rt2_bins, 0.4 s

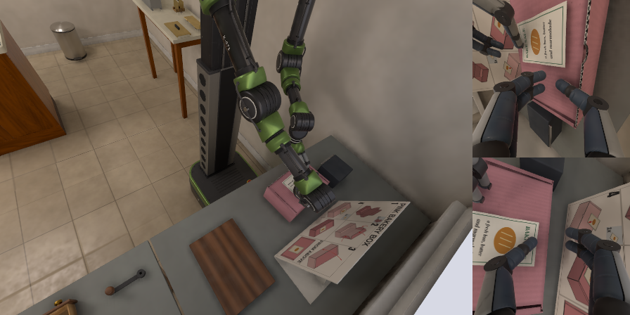R 602 -22 114, 13 66 -74, 89 25 37, 44, tips 0 -31 146, 12 30 147, -12 30 146. L 476 27 105, 67 -4 -74, -74 4 -67, 15, tips 0 15 144, 12 -17 147, -12 -17 146. Base. Camera 698 -589 887, -43 42 -80, 57 81 11

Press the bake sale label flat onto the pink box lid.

0 98 122 127 128 128 108 144 128 128 128 128 128 128 128 128 128 128 128 127 128 128 128 210 128 130 129 128 128 128 128 128 128 128 128 128
